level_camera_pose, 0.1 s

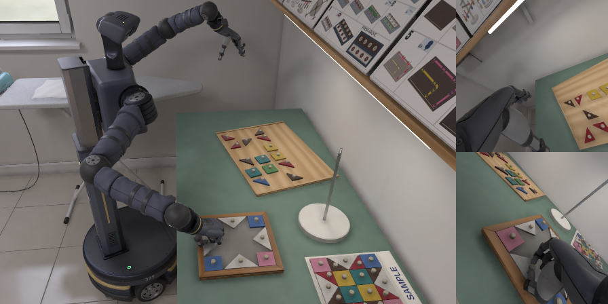R -37 901 804, 4 100 2, 85 -4 52, 4, tips 18 33 106, 18 59 108, 7 45 62, -10 42 56, -22 41 51. L 29 522 1547, 0 100 0, -87 0 -49, 96, tips 15 12 123, 21 -106 124, 4 -106 125, -13 -107 122, -28 -104 102. Base. Camera 1740, 1 56 83, 100 -2 0
R491725451504600502585496552004t500500500i500500500m500500500r500500500l500500500 L507631637500600500413500451096t500500500i500500500m500500500r500500500l500500500 B500500500

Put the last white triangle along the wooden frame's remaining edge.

R491723451504600502585496552010t500495501i500503500
